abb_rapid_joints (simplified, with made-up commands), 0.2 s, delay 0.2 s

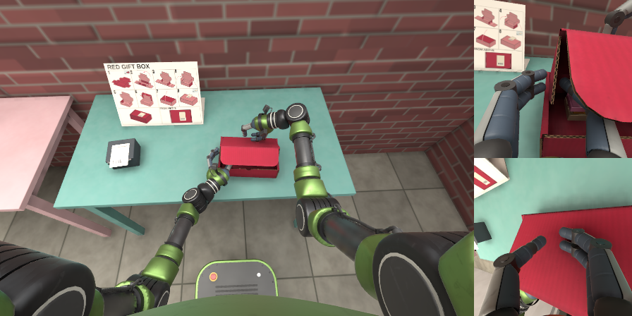R joints 1 21 76 64 -82 90, 646 -78 152, 21 40 -89, -7 -90 -42, 20, tips 0 -19 145, 12 18 147, -12 17 146. L joints -15 -7 77 115 -35 -29, 588 45 115, 99 -11 -7, -11 -99 1, 20, tips 0 19 146, 12 -18 147, -12 -18 146. Torso joints 736. Base. Camera 101 -3 906, 50 -2 -86, -4 -100 0
T_ROB_R: MoveAbsJ [1.1,20.8,75.8,64.2,-82.0,90.5], v10, fine, tool0;
T_ROB_R: g_MoveTo 20.0;
T_ROB_R: Set_thumb [0.0,-19.3,145.2];
T_ROB_R: Set_index [11.5,18.1,147.0];
T_ROB_R: Set_middle [-11.5,17.4,146.2];
T_ROB_L: MoveAbsJ [-15.4,-6.7,77.0,115.4,-34.8,-29.0], v10, fine, tool0;
T_ROB_L: g_MoveTo 19.6;
T_ROB_L: Set_thumb [0.0,18.8,145.6];
T_ROB_L: Set_index [11.5,-17.7,146.8];
T_ROB_L: Set_middle [-11.5,-18.1,146.1];
Set_torso [736.4];
Set_base [0.0,0.0,0.0];

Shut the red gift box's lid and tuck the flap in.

T_ROB_R: MoveAbsJ [1.2,20.8,75.6,64.2,-82.2,90.6], v10, fine, tool0;
T_ROB_R: g_MoveTo 21.2;
T_ROB_R: Set_thumb [0.0,-19.4,145.1];
T_ROB_R: Set_index [11.5,17.8,146.9];
T_ROB_R: Set_middle [-11.5,20.0,147.1];
T_ROB_L: MoveAbsJ [-16.3,-17.8,92.6,95.0,-32.0,-3.9], v500, fine, tool0;
T_ROB_L: g_MoveTo 19.9;
T_ROB_L: Set_thumb [0.0,18.8,145.7];
T_ROB_L: Set_index [11.5,-17.5,146.9];
T_ROB_L: Set_middle [-11.5,-17.8,146.1];
Set_base [-0.1,-0.1,0.0];
